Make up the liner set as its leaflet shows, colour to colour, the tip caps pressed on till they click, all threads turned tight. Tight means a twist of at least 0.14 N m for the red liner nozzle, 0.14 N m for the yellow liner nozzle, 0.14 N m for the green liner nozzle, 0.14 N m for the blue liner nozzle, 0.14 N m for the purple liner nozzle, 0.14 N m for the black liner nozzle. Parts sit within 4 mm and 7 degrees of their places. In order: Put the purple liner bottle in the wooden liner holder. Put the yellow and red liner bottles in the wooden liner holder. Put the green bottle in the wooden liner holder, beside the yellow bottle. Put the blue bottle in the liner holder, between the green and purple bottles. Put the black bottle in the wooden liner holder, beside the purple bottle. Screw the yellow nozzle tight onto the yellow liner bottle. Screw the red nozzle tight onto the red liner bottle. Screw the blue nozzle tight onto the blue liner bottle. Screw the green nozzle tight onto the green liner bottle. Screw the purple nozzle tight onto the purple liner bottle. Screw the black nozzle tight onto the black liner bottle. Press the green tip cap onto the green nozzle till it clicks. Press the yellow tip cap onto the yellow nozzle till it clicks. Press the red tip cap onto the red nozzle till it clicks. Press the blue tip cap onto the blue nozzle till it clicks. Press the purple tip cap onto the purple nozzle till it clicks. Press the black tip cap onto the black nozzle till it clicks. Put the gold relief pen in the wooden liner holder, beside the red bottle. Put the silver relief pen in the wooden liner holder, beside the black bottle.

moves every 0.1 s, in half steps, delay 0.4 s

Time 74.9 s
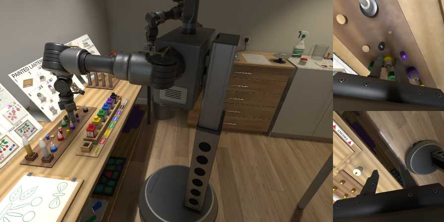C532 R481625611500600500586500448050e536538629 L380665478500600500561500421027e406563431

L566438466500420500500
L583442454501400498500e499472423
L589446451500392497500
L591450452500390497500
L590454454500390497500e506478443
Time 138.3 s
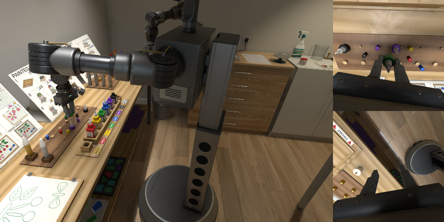C532 R481625611500600500586500448050e536538629 L388648467499600500488500401027e405554414

L556480508500388500500e504474508
L559480508500386500500e505476511
L557480506501388498500e505474514
L558482505501386498500
L558482505501388498500
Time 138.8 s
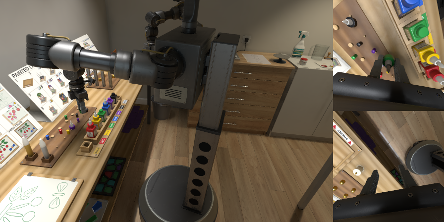C532 R481625611500600500586500448050e536538629 L403642469500600500580501440027e406548414

L555488505500392497500
L543502506498418499500e499504519
L528516503500448500500e498510513
L513514502500474500500
L503506500
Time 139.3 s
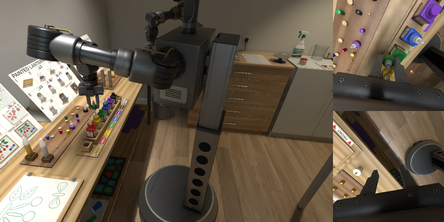C532 R481625611500600500586500448050e536538629 L419637471499600501593500538027e406545417

hold
hold
L500504500
L500510500
L500512500
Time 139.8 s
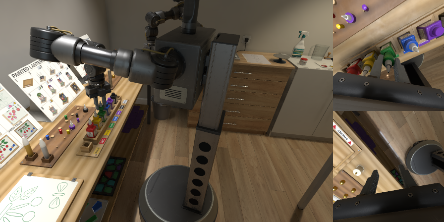C532 R481625611500600500586500448050e536538629 L424640471500600500575501566027e406547419

L498512499
L498510499
L498510499500508500500
L500506500500544500500
L500502500500584500500
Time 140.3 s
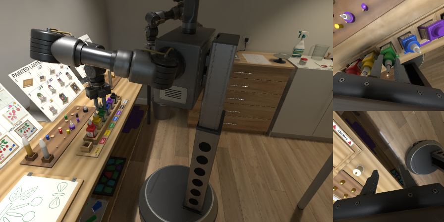C532 R481625611500600500586500448050e536538629 L424641471500600500575500566027e406548419

L500502500500606500500e502490504
L500502500500612500500
L501502498500610500500
L500502500500610500500
L500502500500610500500e503492507
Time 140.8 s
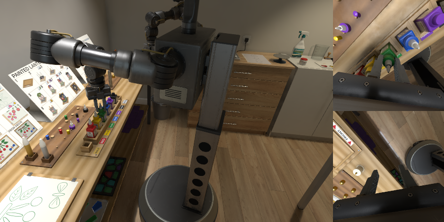C532 R481625611500600500586500448050e536538629 L424643471500600500595500530027e406548419

L500502500500612500500
L501502498500608500500
L501502498500610500500e502492504
L500502500500610500500
L500502500500610500500
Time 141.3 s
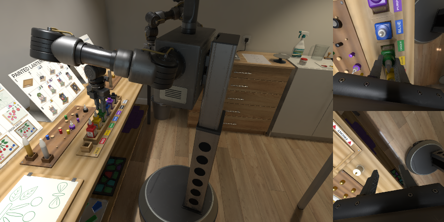C532 R481625611500600500586500448050e536538629 L424643471500600500576500435027e406546420

L500502500500610500500
L500502500500610500500e502490504
L500502500500610500500
L500502500500610500500
L501502498500610500500
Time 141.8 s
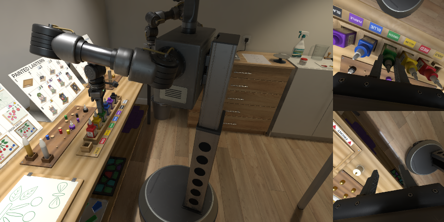C532 R481625611500600500586500448050e536538629 L424643471500600500484500401027e407545421

L501502498500610500500e504490508
L501502498500610500500
L500502500500610500500
L500502500500610500500
L500502500498610499500e503492510
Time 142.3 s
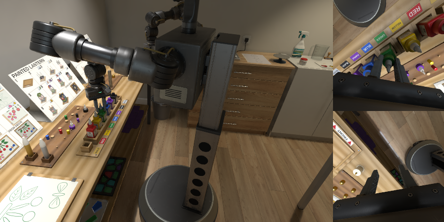C532 R481625611500600500586500448050e536538629 L424643471500600500408500461027e407542422

L501502498498612499500
L501502498500610500500
L501502498500608500500e502492504
L501502498498610499500
L501502498498612499500
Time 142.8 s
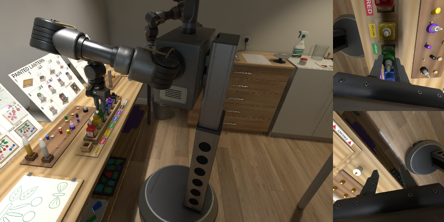C532 R481625611500600500586500448050e536538629 L424643471500600500413500549027e408541423

L501502498500604500500
L501502498500564500500e504494508
hold
L501502498498504499500
hold
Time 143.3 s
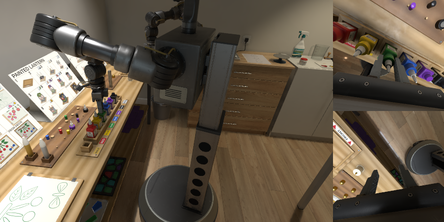C532 R481625612500600500586500448050e536538629 L424643471500600500506500600027e408538424

hold
L500500500500500500500
hold
hold
hold
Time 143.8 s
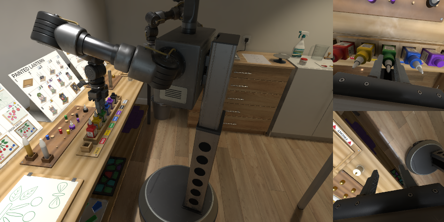C532 R481625611500600500586500448050e536538629 L424643471499600500526500597027e409537424

L500500500500500500510
L501500498
L501500498500498500500
hold
L500500500500496500500
L500500500500462500500
L500500500501420498500
L500500500501394498500
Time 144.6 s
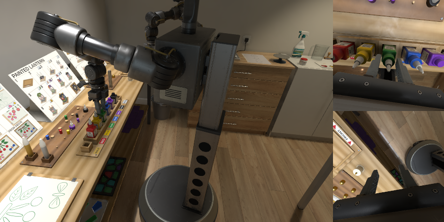C532 R481625611500600500586500448050e536538629 L424643471499600500525500597037e409537424

L500500500500388500500e498506499
L501500498500388500500
L500500500500388500500
L500500500500390500500e498506496
L500500500500388500500
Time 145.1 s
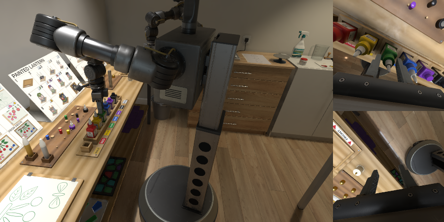C532 R481625611500600500586500448050e536538629 L424643471500600500476500597037e408539423

L501500498500390500500
L500500500500388500500
L500500500500388500500e500502500
L500500500500386500500
L500498500499388502500
